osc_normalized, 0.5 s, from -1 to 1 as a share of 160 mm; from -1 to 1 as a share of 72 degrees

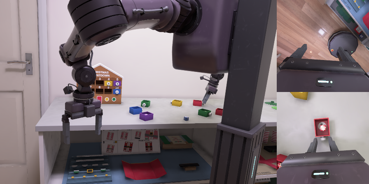R 333 -645 37, 27 18 -95, 54 -84 -1, 38. L 270 387 72, 0 0 -100, 0 -100 0, 110. Base. Camera -323 771 372, 66 -72 -20, -73 -68 6

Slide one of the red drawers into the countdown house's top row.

[0.020, 0.014, -0.111, -0.001, -0.002, -0.004, 0.76, 0.000, 0.000, 0.000, 0.000, 0.000, 0.000, -1.00, 0.000, 0.000, 0.000]
